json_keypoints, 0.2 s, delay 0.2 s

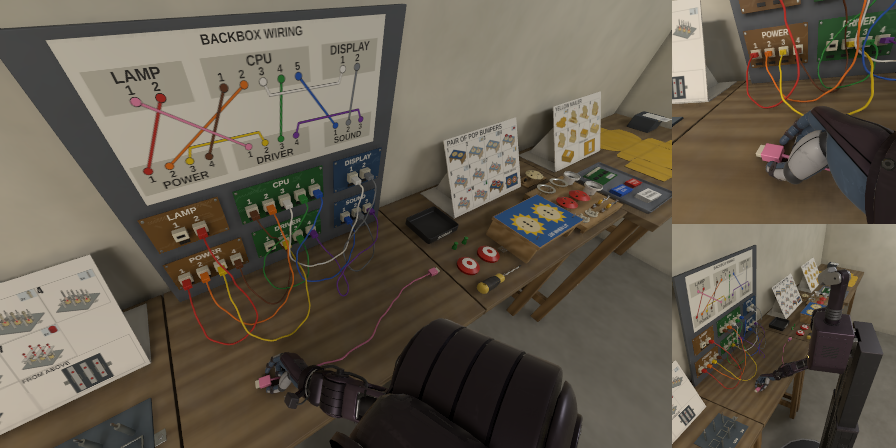R 369 -118 871, 40 61 -68, 85 -52 4, 16, tips 14 19 104, 13 60 105, 5 36 62, -8 34 55, -18 33 50. Base. Head -47 43. Camera 105 -63 1577, 49 -54 -68, -74 -68 0
{"arm": {"points": [320.9, -191.4, 952.6, 353.9, -108.5, 870.3, 384.9, -127.4, 871.7], "thumb": [14.0, 19.3, 104.2], "index": [13.1, 60.2, 104.9], "middle": [4.8, 36.4, 61.8], "ring": [-8.3, 34.3, 54.9], "little": [-18.0, 32.9, 49.7]}, "base": [0.0, 0.0, 0.000], "head": [-0.828, 0.752]}

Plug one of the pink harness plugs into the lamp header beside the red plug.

{"arm": {"points": [320.9, -191.1, 951.7, 357.5, -110.6, 869.5, 381.2, -125.1, 870.6], "thumb": [12.2, 24.9, 104.4], "index": [12.2, 55.5, 105.0], "middle": [4.7, 36.4, 62.0], "ring": [-8.3, 34.3, 54.2], "little": [-17.9, 32.9, 49.8]}, "head": [-0.830, 0.752]}
